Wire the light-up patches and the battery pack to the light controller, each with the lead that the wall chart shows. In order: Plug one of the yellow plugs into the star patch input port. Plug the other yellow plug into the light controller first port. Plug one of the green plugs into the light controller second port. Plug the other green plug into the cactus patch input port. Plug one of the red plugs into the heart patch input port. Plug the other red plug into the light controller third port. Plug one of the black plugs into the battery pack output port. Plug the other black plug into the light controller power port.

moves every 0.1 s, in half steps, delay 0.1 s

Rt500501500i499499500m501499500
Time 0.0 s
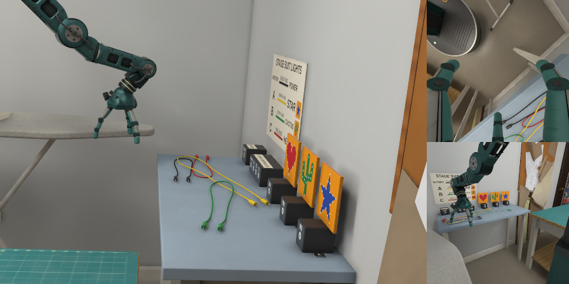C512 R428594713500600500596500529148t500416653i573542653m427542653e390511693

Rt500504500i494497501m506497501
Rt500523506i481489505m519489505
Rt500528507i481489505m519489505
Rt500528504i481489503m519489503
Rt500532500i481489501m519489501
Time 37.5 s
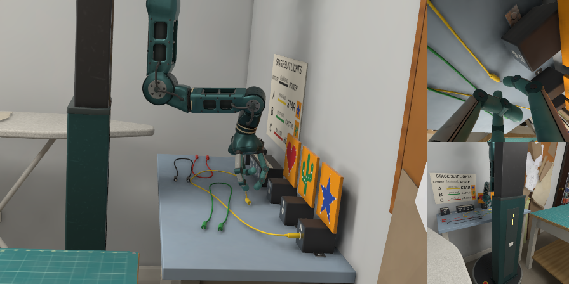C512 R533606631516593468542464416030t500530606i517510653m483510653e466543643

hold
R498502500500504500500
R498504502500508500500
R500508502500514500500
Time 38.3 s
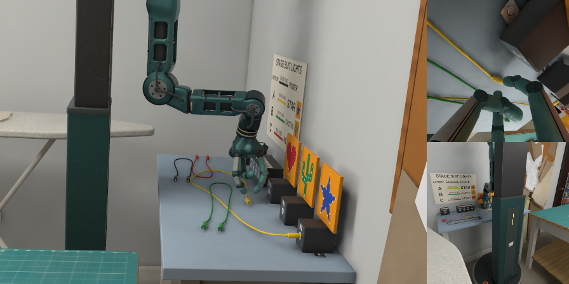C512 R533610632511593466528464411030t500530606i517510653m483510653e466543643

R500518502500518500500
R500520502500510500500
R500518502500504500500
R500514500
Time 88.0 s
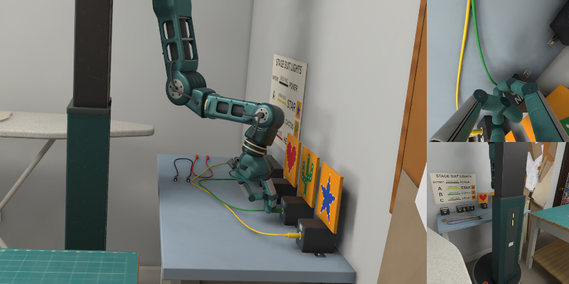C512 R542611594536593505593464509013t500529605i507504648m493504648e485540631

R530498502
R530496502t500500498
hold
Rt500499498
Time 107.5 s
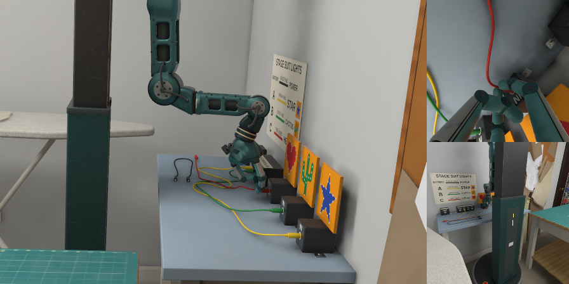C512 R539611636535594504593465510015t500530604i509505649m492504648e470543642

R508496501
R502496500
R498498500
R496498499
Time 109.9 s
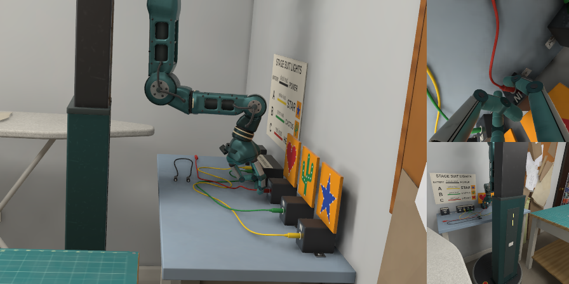C512 R538610636537593504592462510030t500530606i517510652m483510652e467543643

R493478503
R488468518500494498500
R481466539501488494500
R475476567503480482500
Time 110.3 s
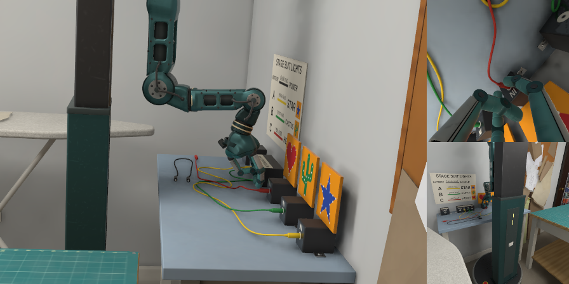C512 R536605639538592505592462513030t500530606i517510652m483510652e465543643

R475490589507474475500
R475498601507468475500
R478500608508462481500
R481500612506456491500
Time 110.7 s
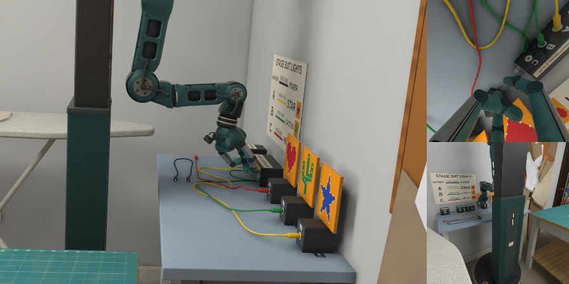C512 R531602658550585517580448529030t500530606i517510652m483510652e453541640

R485500611502454498500
R487500612499452504500
R485500611497450507500
R487500612494450509500
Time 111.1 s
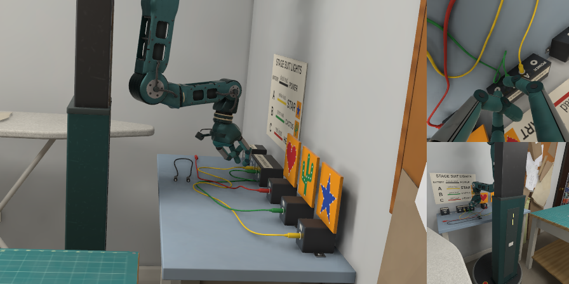C512 R527602682541585533566447554030t500530606i517510652m483510652e458542636

R488498610492450511500
R488498608488450510500
R489498602488452508500
R492498588488458508500
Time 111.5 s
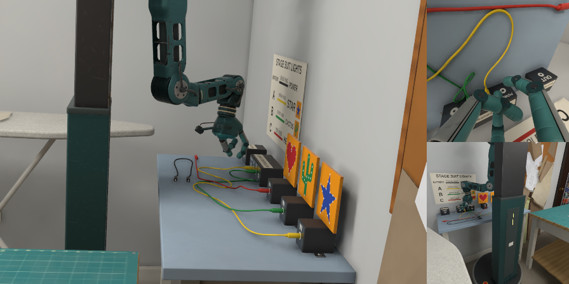C512 R523602706522590538545456578030t500530606i517510652m483510652e472543647

R493498572491466506500
R494498552493478503500
R494498531496486501500
R497498514498492502500
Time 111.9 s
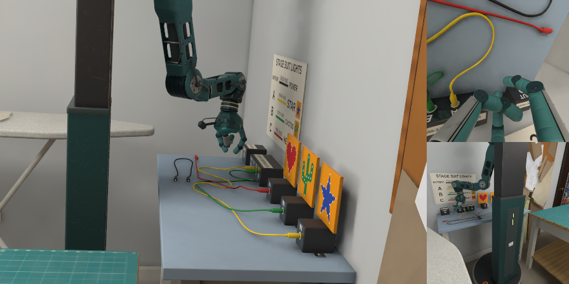C512 R521602720511593535528463589030t500530606i517510652m483510652e481540660

hold
hold
hold
hold
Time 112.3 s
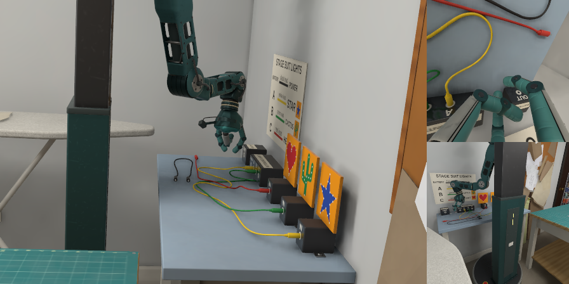C512 R521602721510593535526464590030t500530606i517510652m483510652e482539663

B499500500
B493500500
B484500500
B481500500
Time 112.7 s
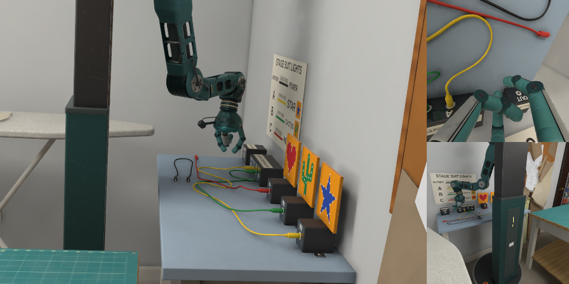C512 R520602721510593535526464590030t500530606i517510652m483510652e481539662

B488500500
hold
hold
hold
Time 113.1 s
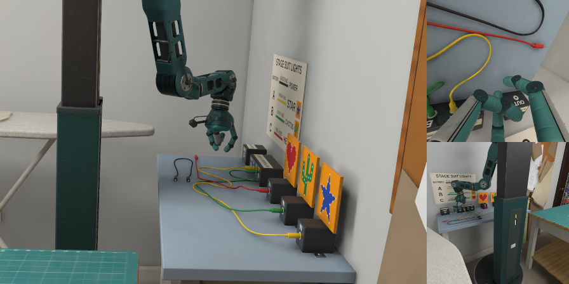C512 R514601720510593535526463589030t500530606i517510652m483510652e476539661

hold
hold
hold
hold
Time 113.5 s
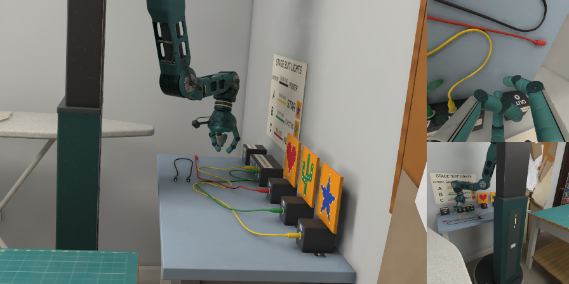C512 R515602720510593535526464589030t500530606i517510652m483510652e476539661

hold
hold
R497502507500496500500
R485500517500492500500
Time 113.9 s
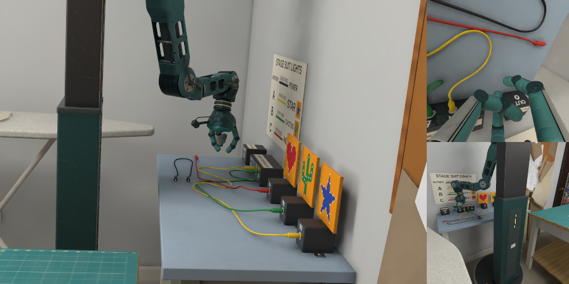C512 R515602720510593535526464590030t500530606i517510652m483510652e476539661

R472500531500486500500
R461502546500480500500
R452504562500474500500
R446502573500470500500
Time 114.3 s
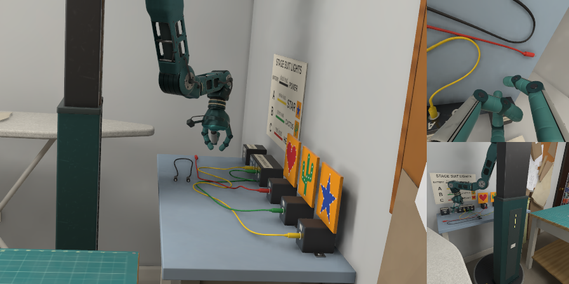C512 R508602728506593536515464592030t500530606i517510652m483510652e476538665

R446498571500470500500
R450498562500472500500
R461508548500478502500
R471516533500484502500
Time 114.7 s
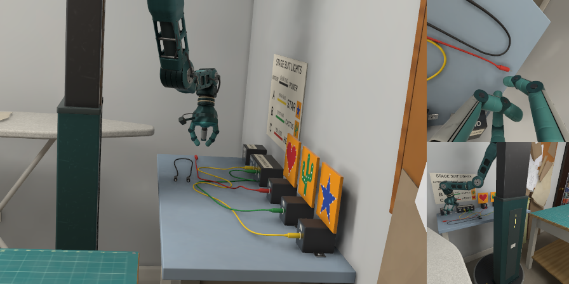C512 R497603742498593536495464593030t500530606i517510652m483510652e475535675

R485518517
R495516507500496500500
R500510502
hold
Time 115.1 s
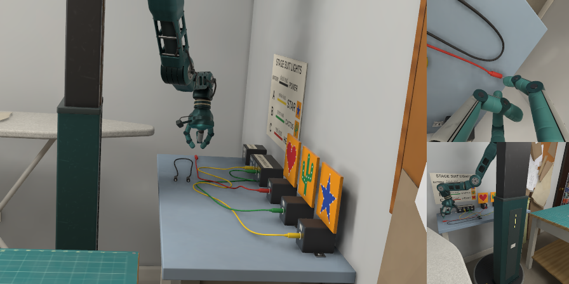C512 R494607746496594535489465593030t500530606i517510652m483510652e475533680

hold
R500500500
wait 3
R500506498
R499514496
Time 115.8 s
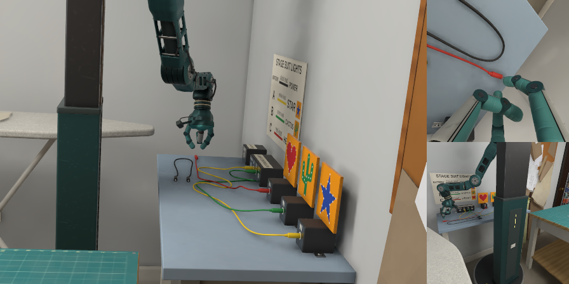C512 R494607746496593535489465593030t500530606i517510652m483510652e475532680

R498524491500502500500
R498530491
R499530494
R500524498
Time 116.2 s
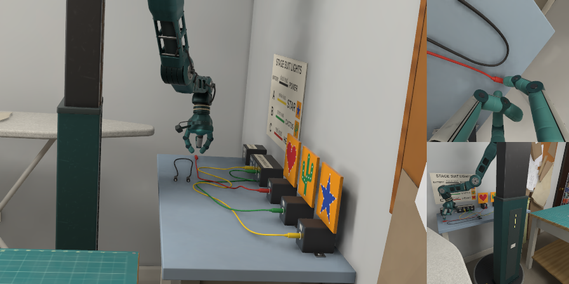C512 R493611744496594535490465593030t500530606i517510652m483510652e475533680

R500516500
R500510500
hold
hold
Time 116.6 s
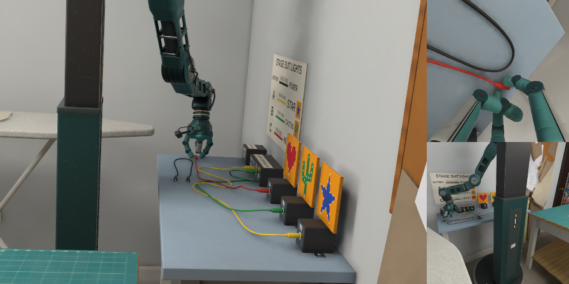C512 R494615744496593535490464593030t500530606i517510652m483510652e475532681

hold
hold
Ri487493495m513492494
Ri484491491m516491491
Ri484491490m516491490
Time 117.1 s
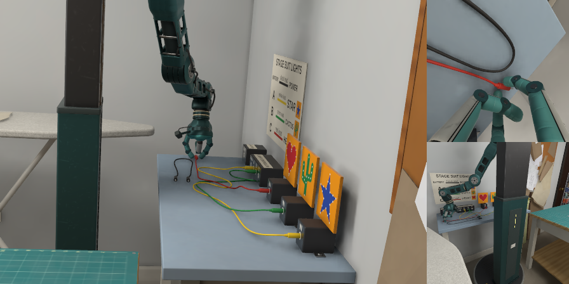C512 R494615744496593535490464593026t500530606i515509652m485508651e475532681

Ri485491489m515491489
hold
hold
hold
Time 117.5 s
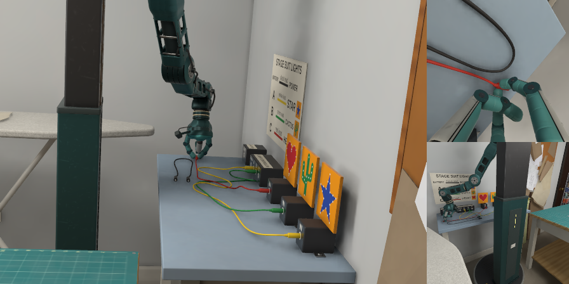C512 R494616744496593535490464593019t500530606i511506650m490506649e475532681

hold
Rt500499498
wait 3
R500490500
R501478496502502500500
R507466485504510499500
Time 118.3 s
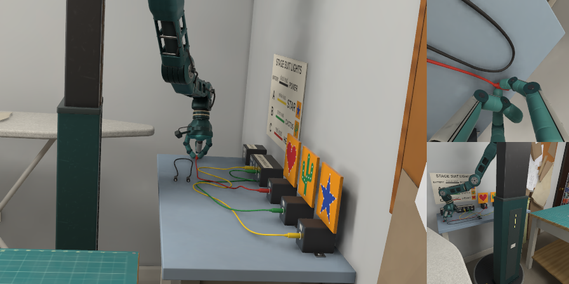C512 R494615744496593535490464593019t500529604i511506650m490506649e475532681

R512462470504522499500
R520470449508536499500
R527482432510546500500
R529492420510554500500
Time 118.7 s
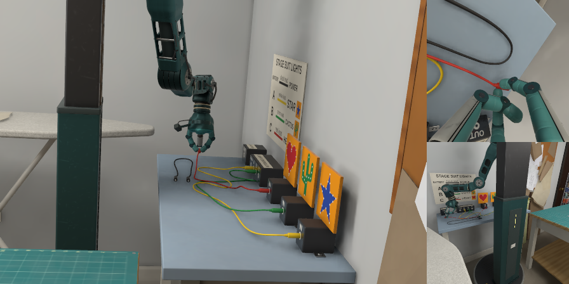C512 R496608738502592539504461592019t500529605i511506650m490506649e473537671

R532496416511558498500
R534496417509558496500
R533496419507558497500
R533498419502560498500
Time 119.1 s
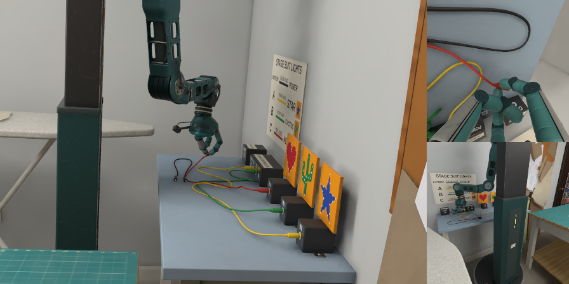C512 R504606721521589541540454579019t500529604i511506650m490506649e468542653

R535498421500560500500
R535496423497560504500
R537494423495558505500
R536494425494556509500
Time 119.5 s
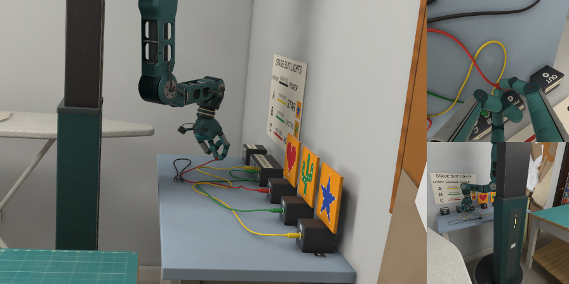C512 R512605703536589529570454554019t500529604i511506650m490506649e463543643

R535496431494552509500
R535500441494544509500
R537502452497538507500
R537506464497528506500
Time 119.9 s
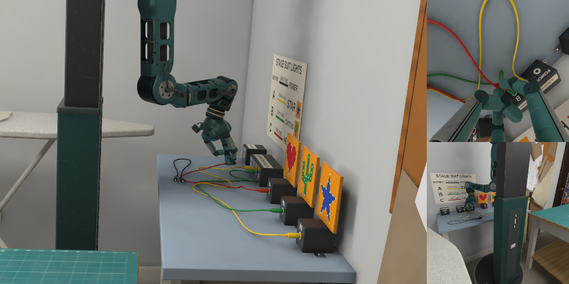C512 R519605688538592511589461525019t500529604i511506650m490506649e463543643

R537510476499520504500
R530510489500510502500
R521506498500504500500
R510504500
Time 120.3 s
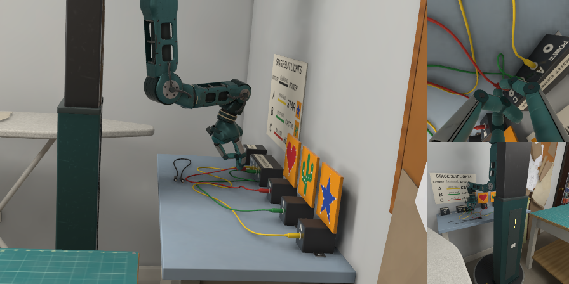C512 R527606682535593505593464510019t500529604i511506650m490506649e468543645

hold
hold
hold
hold
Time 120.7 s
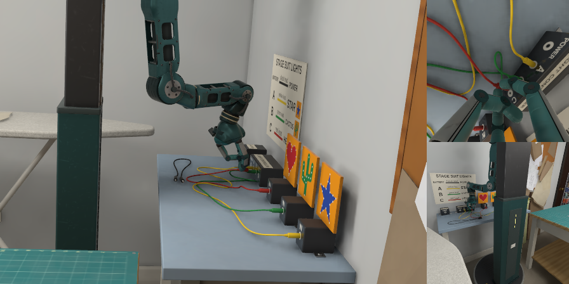C512 R528607682536593504593464510019t500529605i511506650m490506649e469542646

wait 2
R501502496
R502504490
R505508485500502500500
R508510481
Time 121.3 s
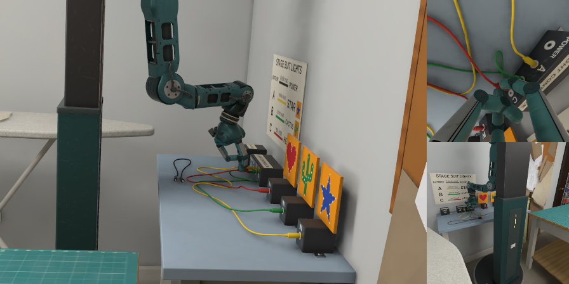C512 R529607681536593504593464510019t500529604i511506650m490506649e468543646

R510510481
R511508484
R512504490
R511502496
